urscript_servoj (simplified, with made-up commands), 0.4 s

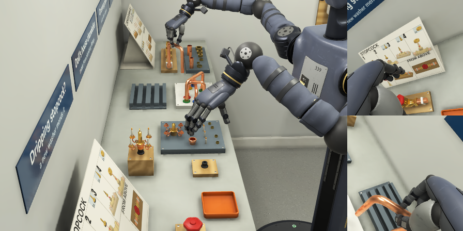R joints 64 107 -60 79 123 -64 -45, 381 -659 266, 7 0 -100, 97 24 7, 3, tips 16 34 125, 17 58 126, 6 45 63, -10 43 56, -22 41 51. L joints 89 38 -62 100 62 -97 53, 588 165 330, 0 0 -100, -100 0 0, 96, tips 15 12 123, 21 -106 124, 4 -106 125, -13 -107 122, -28 -104 102. Torso joints 736. Camera 1033 1106 933, -30 -82 -49, -94 35 -1
right: servoj([1.1138, 1.8702, -1.0545, 1.3770, 2.1550, -1.1252, -0.7820])
right: rq_move(247)
right: set_thumb([0.016, 0.034, 0.125])
right: set_index([0.017, 0.058, 0.126])
right: set_middle([0.006, 0.045, 0.063])
right: set_ring([-0.010, 0.043, 0.056])
right: set_little([-0.022, 0.041, 0.051])
left: servoj([1.5614, 0.6714, -1.0902, 1.7468, 1.0863, -1.6852, 0.9235])
left: rq_move(0)
left: set_thumb([0.015, 0.012, 0.123])
left: set_index([0.021, -0.106, 0.124])
left: set_middle([0.004, -0.106, 0.125])
left: set_ring([-0.013, -0.107, 0.122])
left: set_little([-0.028, -0.104, 0.102])
set_torso([0.736])

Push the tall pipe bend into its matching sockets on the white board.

right: servoj([1.2427, 2.0580, -1.2322, 1.4763, 2.3547, -1.2937, -1.1385])
right: rq_move(255)
right: set_thumb([0.018, 0.047, 0.120])
right: set_index([0.018, 0.045, 0.121])
right: set_little([-0.021, 0.041, 0.051])
